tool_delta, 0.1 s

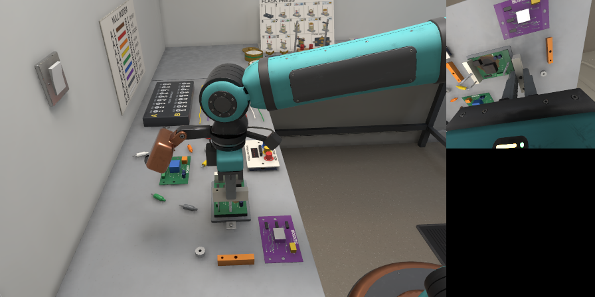R 0 451 510, 1 100 0, 2 0 -100, 13. Base. Camera 1372, -2 56 83, 100 4 0

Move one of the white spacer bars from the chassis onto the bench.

R500530557500500500496 B500500500
